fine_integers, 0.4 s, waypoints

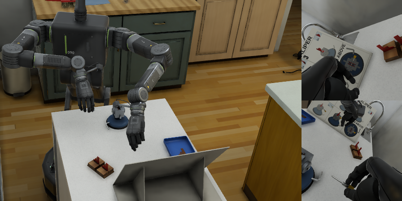R 435 117 104, 13 15 -98, 92 34 18, 7, tips 15 35 125, 21 56 126, 4 57 125, -12 51 122, -28 53 110. L 689 349 110, 23 23 -94, -96 22 -18, 3, tips 15 -34 124, 16 -60 125, 6 -43 73, -10 -40 65, -21 -39 59. Base. Camera 2086 355 1339, -82 2 -57, -3 100 8
43475,11694,10439,17632,25520,3146,686,1509,3481,12493,2128,5609,12568,396,5727,12528,-1247,5110,12189,-2792,5319,10962,68948,34867,10972,-17736,21772,529,263,1544,-3400,12375,1577,-6018,12498,624,-4308,7319,-995,-4010,6528,-2143,-3920,5908,0,0,0

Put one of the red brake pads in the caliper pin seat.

43460,11702,10435,17628,25521,3142,0,1453,4258,12284,2113,5370,12497,453,5205,12305,-1247,5104,12190,-2785,5315,10963,75562,23777,9215,-13346,24305,2263,333,1545,-3300,12475,1577,-6118,12598,624,-4309,7419,-994,-4010,6628,-2143,-3920,6008,2,-3,-1
